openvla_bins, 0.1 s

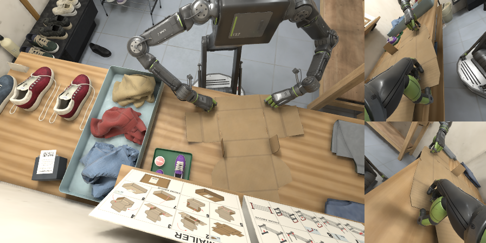R 135 -85 1178, 12 36 93, 99 7 -15, 28, tips 16 17 107, 16 76 107, 6 44 74, -10 41 66, -21 39 60. L 514 -109 1183, -8 36 93, 97 -19 16, 28, tips 16 -17 107, 16 -77 108, 6 -43 75, -10 -40 66, -22 -39 60. Base. Camera 1078, -1 -34 -94

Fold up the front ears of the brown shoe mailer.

128 128 128 128 128 128 74 128 128 128 128 128 128 128 128 128 128 128 128 128 128 128 128 128 128 128 128 128 73 128 128 128 128 128 128 128 128 128 128 128 128 128 128 128 128 128 128
